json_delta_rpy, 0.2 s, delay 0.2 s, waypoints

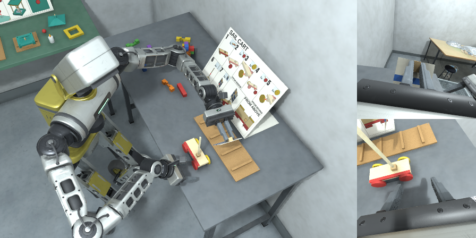R 458 -30 66, 49 51 -71, 71 -70 -1, 66. L 571 90 200, 64 -76 -13, -76 -64 1, 14. Base. Camera 614 -569 1186, -20 55 -81, 94 35 0

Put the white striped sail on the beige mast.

{"right": {"position": {"x": 0.0, "y": 0.3, "z": -0.1}}, "left": {"position": {"x": -35.2, "y": -13.0, "z": 23.0}, "rotation": {"roll": -12.7, "pitch": -11.3, "yaw": 2.5}, "grip": 0.00}, "base": {"forward": -0.1, "left": 0.1, "turn_left": 0.0}}
